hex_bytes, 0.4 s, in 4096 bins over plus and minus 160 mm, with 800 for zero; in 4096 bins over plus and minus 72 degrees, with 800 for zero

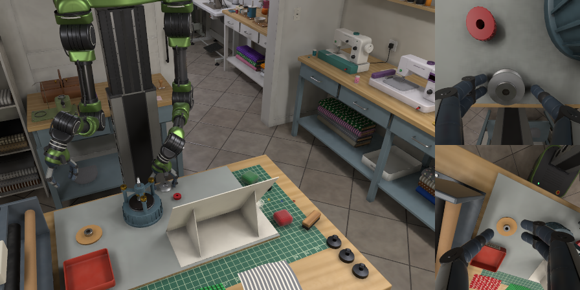R -596 886 1096, 0 100 1, 60 -1 80, 45, tips 0 -32 145, 12 30 146, -12 30 146. L -251 1099 1323, 4 100 1, -96 4 -29, 74, tips 0 48 145, 12 -42 146, -12 -43 146. Base. Camera 1971, 0 55 83, 100 0 0

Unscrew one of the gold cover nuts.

800800800800800800A4480080080080080080080080080086C81C52B7F87F786EA7180071280B8008D78018008D7801800800800
